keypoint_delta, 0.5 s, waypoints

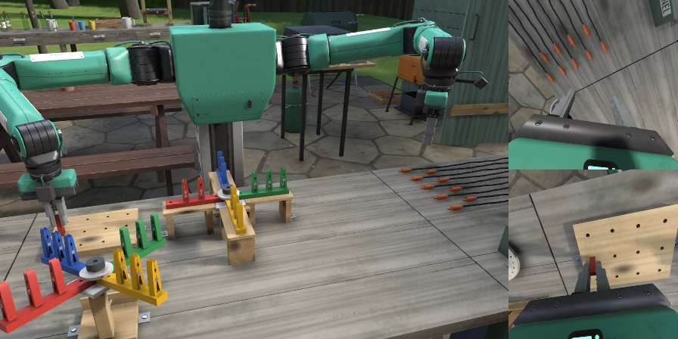R -472 507 767, -1 100 0, 97 1 23, 11. L 451 371 942, 0 100 0, -42 0 -91, 68. Base. Camera 566, -1 44 90, 100 1 0

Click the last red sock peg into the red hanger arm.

R542460504512500507491499493 L500500500500500500500500500 B500500500
